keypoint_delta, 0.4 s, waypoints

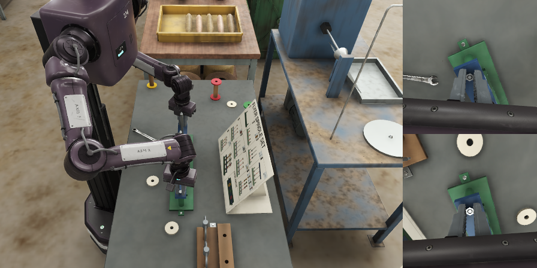R -59 1018 695, -1 100 1, -98 -1 21, 11. L -65 1017 1059, 0 100 -1, 88 -1 -47, 11. Base. Camera 1124, 1 72 70, 100 -2 0

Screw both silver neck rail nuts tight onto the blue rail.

R501500501482500488523500509 L498500498474501497519501506 B500500500
